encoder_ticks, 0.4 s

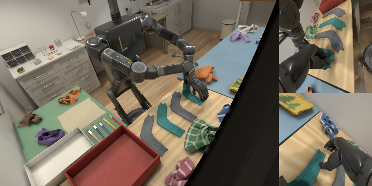R joints 68 -10 -92 54 -147 67 -103, 547 134 854, 0 0 -100, 100 1 0, 56, tips 15 11 124, 21 82 125, 4 83 125, -12 83 122, -28 85 109. L joints 20 49 -32 112 64 -63 -19, 399 198 871, 0 0 -100, -57 82 0, 0, tips 14 -55 119, 23 -59 126, 3 -56 126, -12 -50 122, -28 -52 109. Torso joints 358. Base. Camera 944 -614 1619, -63 44 -64, 67 72 -17
2817,1934,1003,2664,378,2809,881,56,15,11,124,21,82,125,4,83,125,-12,83,122,-28,85,109,2273,2604,1687,3325,2772,1328,1830,0,14,-55,119,23,-59,126,3,-56,126,-12,-50,122,-28,-52,109,358,0,0,2048

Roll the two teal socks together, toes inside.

2808,1926,997,2643,374,2797,883,57,15,11,124,21,82,125,4,82,126,-13,83,122,-27,85,109,2273,2604,1687,3325,2771,1328,1830,0,20,-77,105,19,-35,115,5,-44,120,-12,-49,122,-27,-52,109,358,0,0,2048
